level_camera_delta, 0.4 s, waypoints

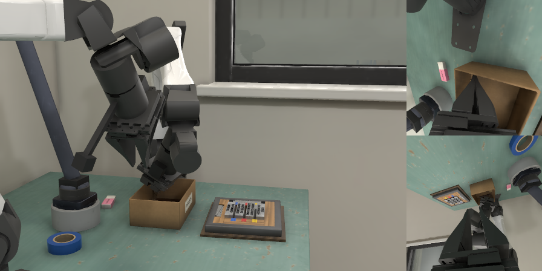R -109 197 726, 18 77 61, -96 -1 30, 22. L -105 346 1005, -41 88 23, 83 46 -31, 0. Camera 379, 0 21 98, 100 0 0

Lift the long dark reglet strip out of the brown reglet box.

R500501500500501500500 L499499508495516504500
